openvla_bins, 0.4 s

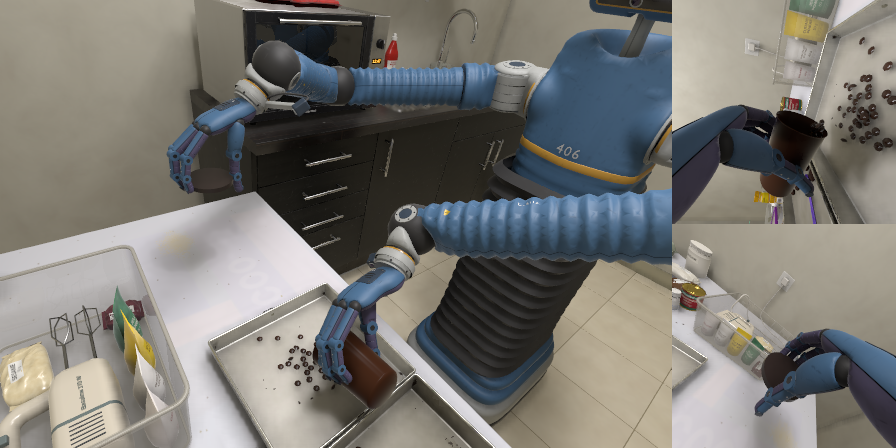R -210 -73 641, -19 92 34, -75 9 -66, 80, tips 15 3 145, 23 96 142, 6 98 142, -11 95 137. L 33 214 537, -3 100 -7, 82 7 57, 72, tips 14 2 144, 23 -86 143, 5 -83 143, -10 -81 138. Camera 570, 10 -82 -57

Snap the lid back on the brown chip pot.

128 128 129 128 128 127 142 128 128 128 128 128 128 128 128 128 128 128 128 127 128 129 128 128 127 124 128 128 128 128 128 128 128 128 128 128 128 128
